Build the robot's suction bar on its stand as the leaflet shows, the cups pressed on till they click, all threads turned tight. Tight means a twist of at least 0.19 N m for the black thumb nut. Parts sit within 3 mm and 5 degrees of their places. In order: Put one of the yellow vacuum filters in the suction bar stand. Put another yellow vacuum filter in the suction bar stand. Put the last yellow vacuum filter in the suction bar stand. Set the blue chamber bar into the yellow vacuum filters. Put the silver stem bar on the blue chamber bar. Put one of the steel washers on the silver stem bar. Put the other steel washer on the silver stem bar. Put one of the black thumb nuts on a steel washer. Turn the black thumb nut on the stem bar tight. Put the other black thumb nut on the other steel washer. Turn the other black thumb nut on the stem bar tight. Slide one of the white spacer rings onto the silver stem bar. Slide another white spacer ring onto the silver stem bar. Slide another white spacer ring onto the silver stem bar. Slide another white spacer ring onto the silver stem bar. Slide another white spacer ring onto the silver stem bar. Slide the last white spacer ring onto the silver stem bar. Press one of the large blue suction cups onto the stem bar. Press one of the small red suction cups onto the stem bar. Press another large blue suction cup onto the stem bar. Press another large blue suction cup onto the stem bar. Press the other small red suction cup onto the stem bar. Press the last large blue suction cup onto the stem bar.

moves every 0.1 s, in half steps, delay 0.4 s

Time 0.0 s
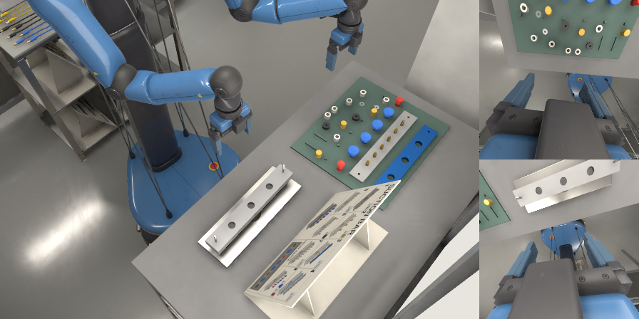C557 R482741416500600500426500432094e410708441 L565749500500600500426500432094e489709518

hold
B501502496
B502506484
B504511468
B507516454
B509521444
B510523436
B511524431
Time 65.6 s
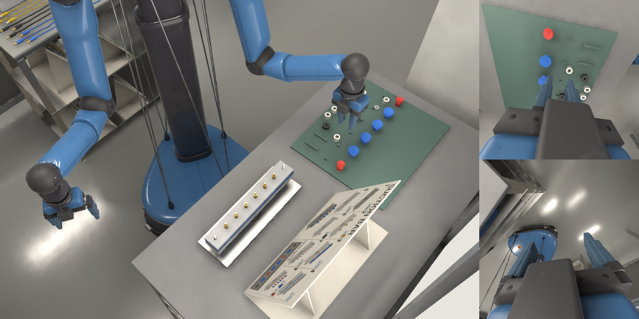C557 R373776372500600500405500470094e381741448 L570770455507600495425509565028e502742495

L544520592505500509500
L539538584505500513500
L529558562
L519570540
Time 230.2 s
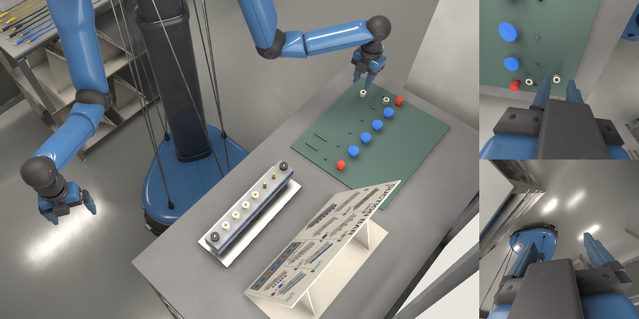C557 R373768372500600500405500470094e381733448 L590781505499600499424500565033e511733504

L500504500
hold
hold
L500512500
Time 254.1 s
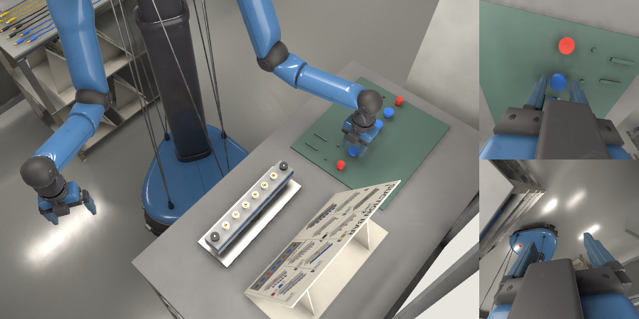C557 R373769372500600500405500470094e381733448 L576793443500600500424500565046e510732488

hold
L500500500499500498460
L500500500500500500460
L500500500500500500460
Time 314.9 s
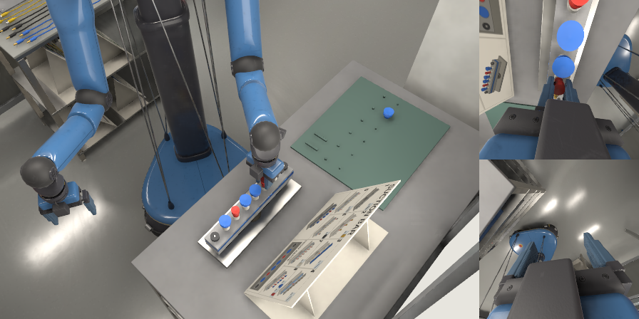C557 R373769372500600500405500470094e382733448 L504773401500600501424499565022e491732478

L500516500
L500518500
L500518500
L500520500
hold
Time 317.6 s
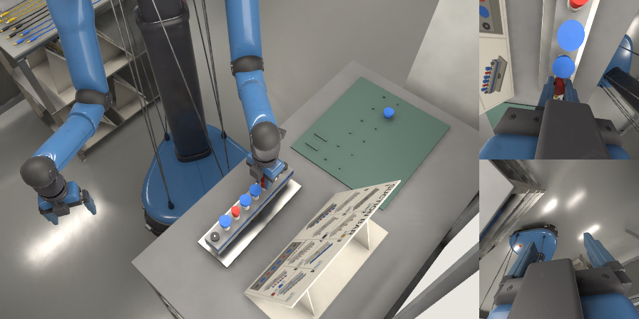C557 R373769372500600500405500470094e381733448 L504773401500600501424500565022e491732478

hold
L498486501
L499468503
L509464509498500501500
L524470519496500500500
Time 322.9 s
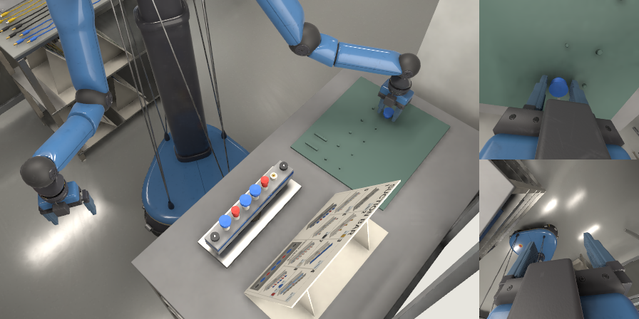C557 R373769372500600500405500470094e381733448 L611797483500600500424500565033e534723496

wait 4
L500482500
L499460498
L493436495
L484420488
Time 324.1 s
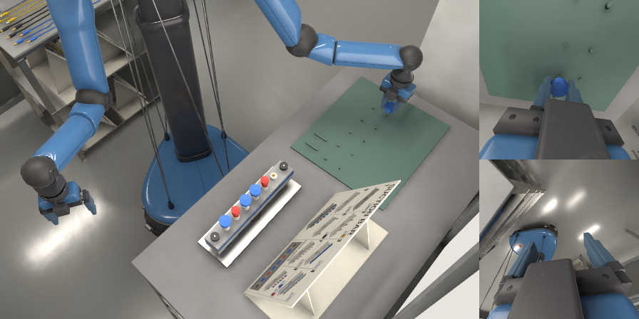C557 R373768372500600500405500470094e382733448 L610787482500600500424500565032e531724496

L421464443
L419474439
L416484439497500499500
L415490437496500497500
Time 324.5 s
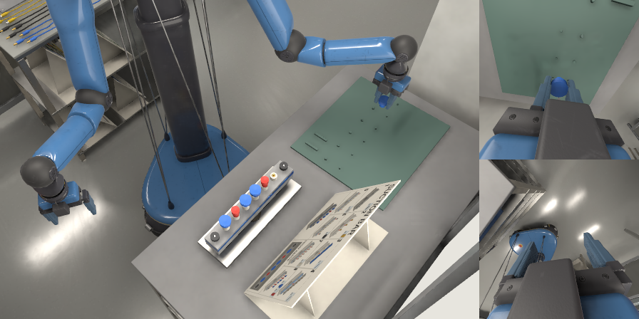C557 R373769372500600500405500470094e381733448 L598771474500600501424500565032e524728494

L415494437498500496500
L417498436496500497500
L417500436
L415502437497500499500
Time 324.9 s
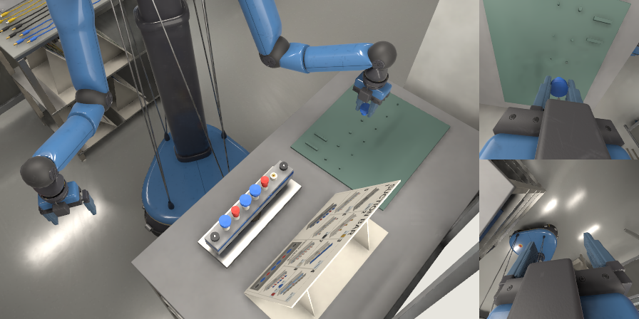C557 R373769372500600500405500470094e382733448 L578766459502600500424502565032e509733493

L415502437496500500500
L414500435
L413500436
L414500438
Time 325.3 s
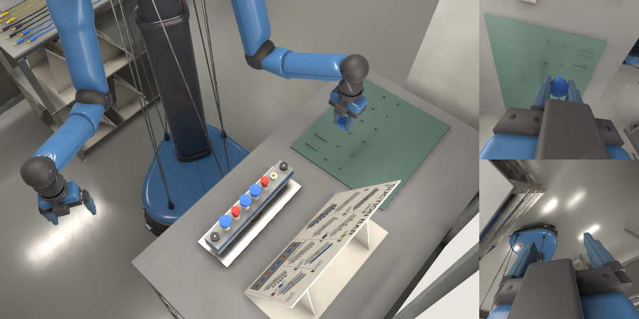C557 R373769372500600500405500470094e381733448 L560766445504600498424504565032e499735494

L415500437497500504500
L415500437
L415502437
L415502437500500504500
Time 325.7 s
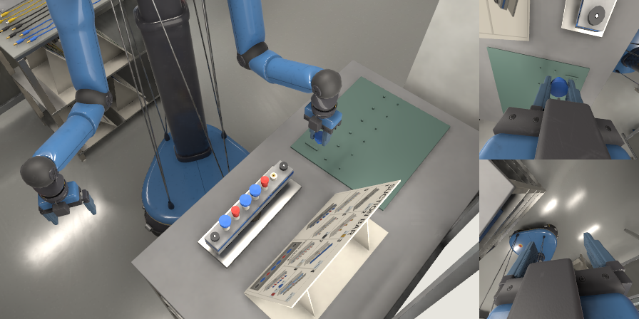C557 R373769372500600500405500470094e382733448 L543766433504600497424505565032e495735494

L420504441503500505500
L429508450505502504500
L451512465504502503500
L473514480504500503500
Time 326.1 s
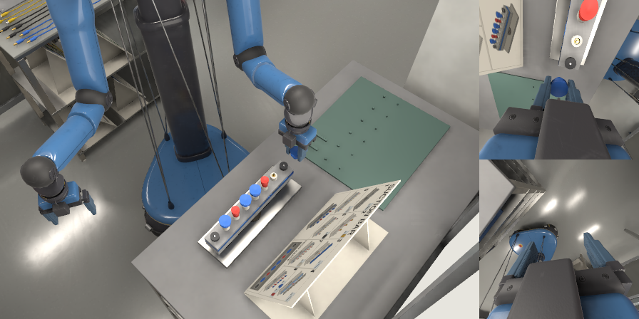C557 R373769372500600500405500470094e382733448 L523766418502600496424504564032e493735489

L489510492
L497504499501500502500
hold
hold
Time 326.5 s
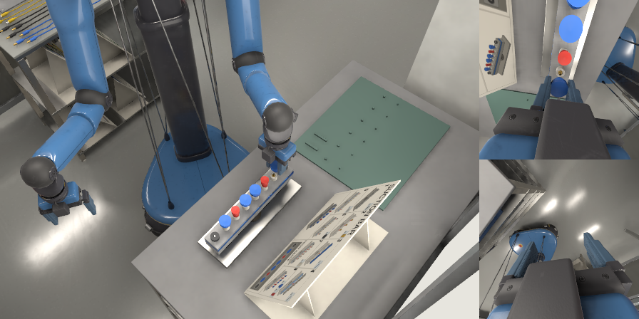C557 R373769372500600500405500470094e382733448 L512768410500600500424500565032e492734484

hold
L499502498
L499506498
L500508500
L500510500
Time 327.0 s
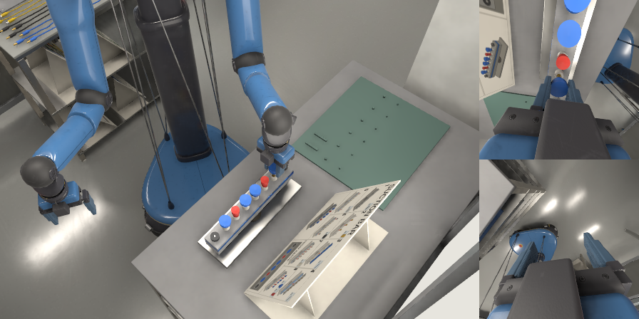C557 R373769372500600500405500470094e381733448 L511769410500600500424500565032e492734483

L500510500
L498510501
L498510501
L500508500
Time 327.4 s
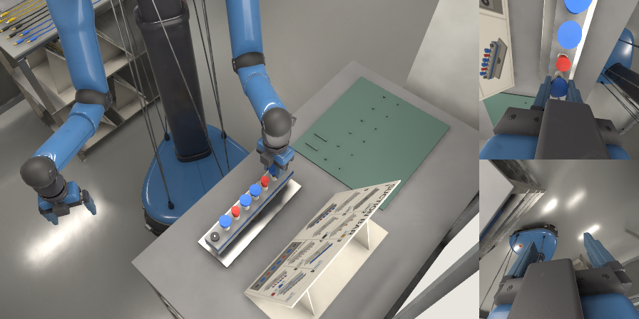C557 R373769372500600500405500470094e381733448 L511770409500600500424500565032e492734484

L500508500
L500510500
L500512500
L500500500
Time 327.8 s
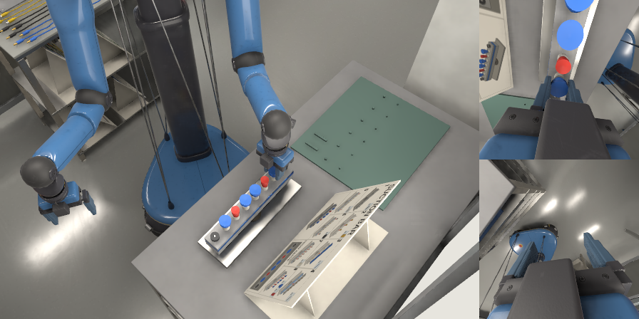C557 R373769372500600500405500470094e382733448 L511773409500600500424500565032e492734484

hold
hold
hold
hold
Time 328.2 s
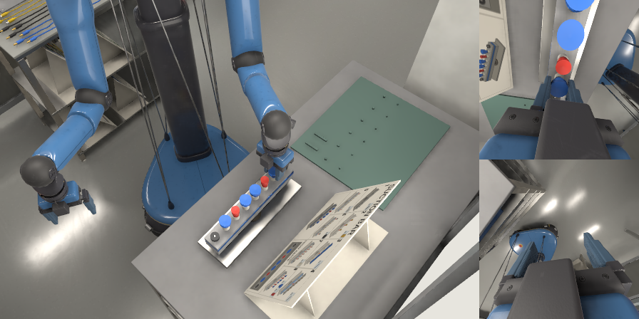C557 R373768373500600500405500470094e382733448 L511773409500600500424500565032e492734484

hold
hold
L500506500
L500512500
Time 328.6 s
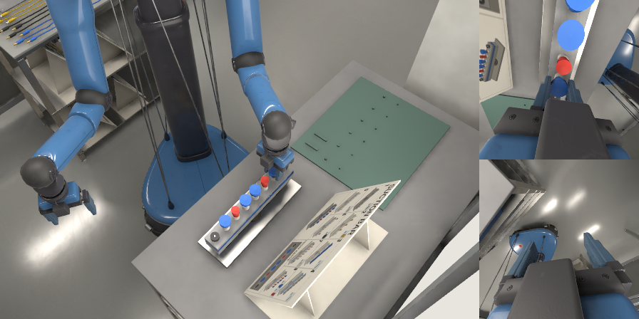C557 R373769372500600500405500470094e382733448 L511773409500600500424500565032e492734484

L500516500
hold
L500518500
hold
hold
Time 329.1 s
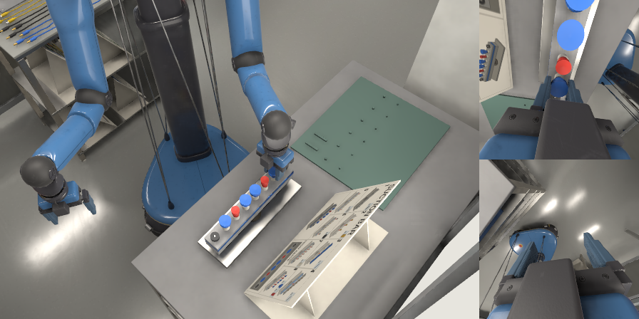C557 R373768373500600500405500470094e382733448 L511773409500600500424500565032e492734484

L498508501
L498502501
L498496501
L498490501
hold
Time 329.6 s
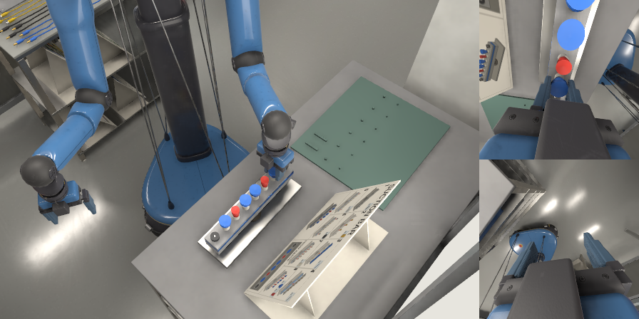C557 R373768373500600500405500470094e382733448 L511773409500600500424500565032e492734484

hold
hold
L499498503
hold
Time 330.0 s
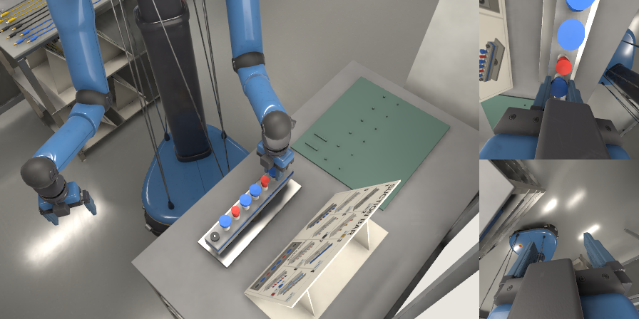C557 R373769372500600500405500470094e381733448 L511773409500600500424500565032e492734485

hold
hold
L500500500500500500500
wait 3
L500500500500500500524
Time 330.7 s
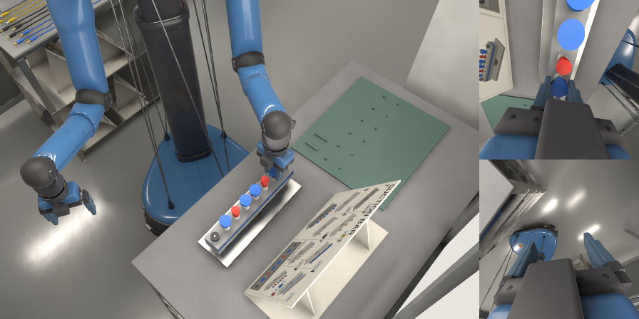C557 R373769372500600500405500470094e381733448 L511773409500600500424500565032e492734485

hold
hold
hold
hold
hold
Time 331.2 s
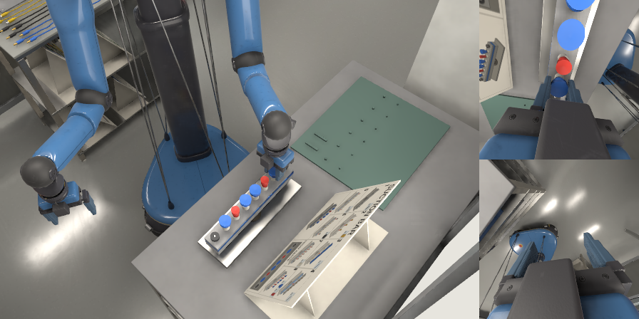C557 R373769372500600500405500470094e381733448 L511773409500600500424500565032e492734484

L499494503
L499476503
L500460500
L508460498495500498500
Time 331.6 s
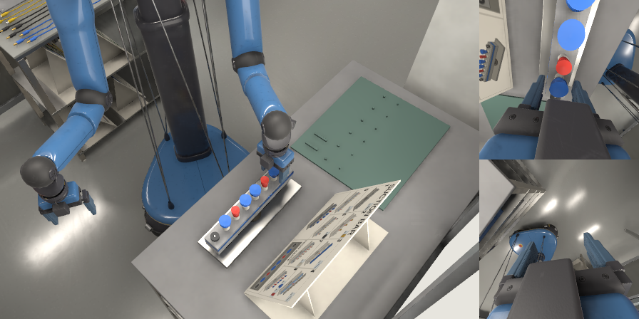C557 R373769372500600500405500470094e381733448 L511773409500600500424500565056e492734484

L519472501492500498504
L542482509494500497500
L566488516
L584494520
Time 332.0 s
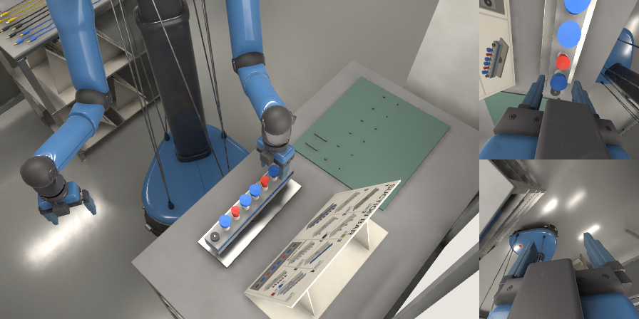C557 R373769372500600500405500470094e382733448 L511767409500600499424501565056e492734483

L596496521
L598496522501500497500
L598496522
L598496524504500498500
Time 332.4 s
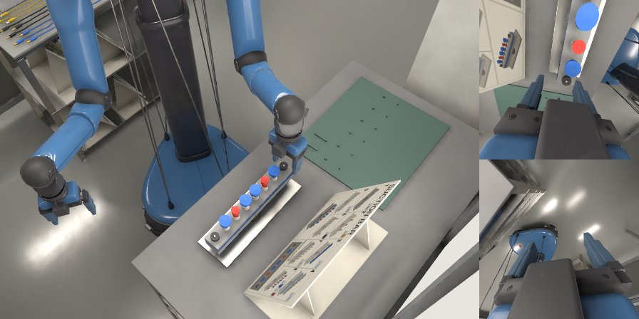C557 R373769372500600500405500470094e381733448 L522764412502600495424504565060e494734484

L598496524504500500500
L598496524505500502500
L595496523505500502500
L589494522504500503500
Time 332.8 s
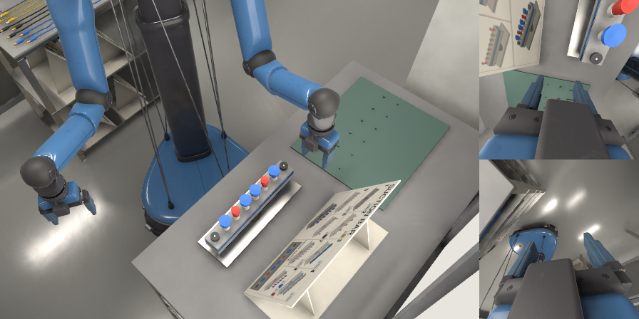C557 R373769372500600500405500470094e381733448 L547763417502600496424504565060e503732481

L579496519
L560496513
L537496509502500499500
L518498504
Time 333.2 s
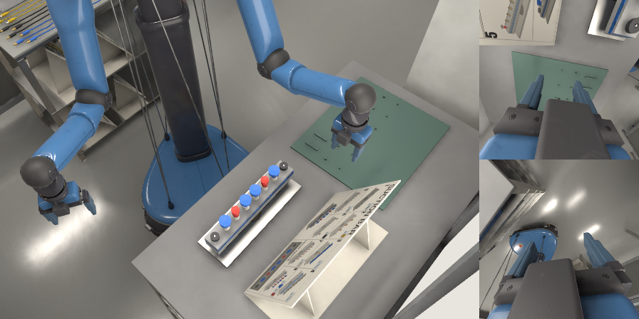C557 R373769372500600500405500470094e381733448 L567762422500600500424500565060e514728477

hold
L500498500
hold
hold
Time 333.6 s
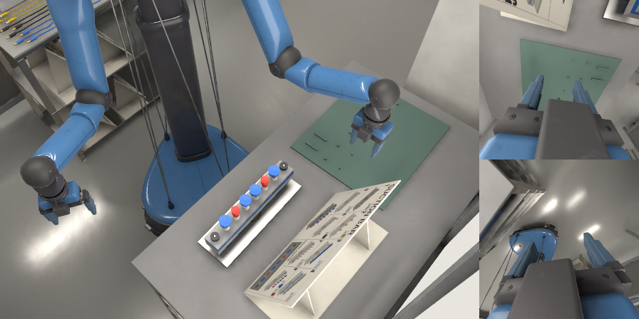C557 R373768372500600500405500470094e381733448 L576762424499600501424499565060e519725475

hold
hold
hold
hold
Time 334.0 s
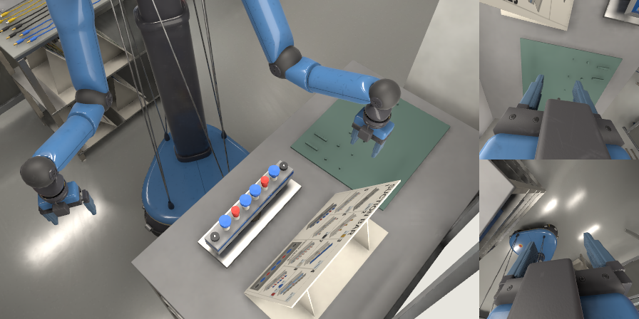C557 R373769372500600500405500470094e381733448 L577762424500600501424499565060e519725475

hold
hold
hold
hold
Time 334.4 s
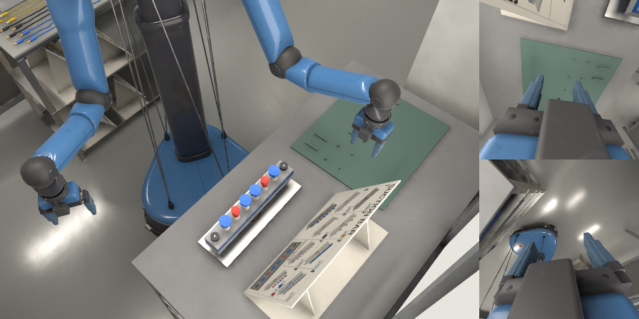C557 R373769372500600500405500470094e381733448 L577762424500600501424499565060e519725475

hold
hold
hold
hold
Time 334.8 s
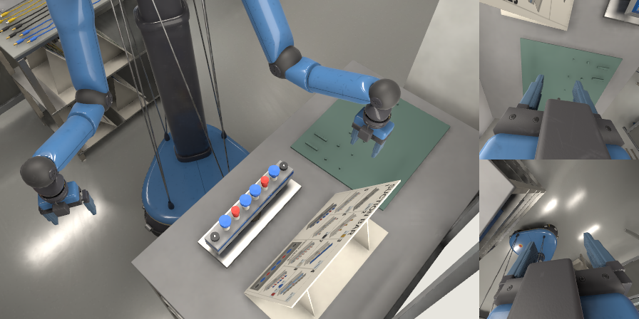C557 R373769372500600500405500470094e381733448 L577762424500600501424499565060e519725475

done
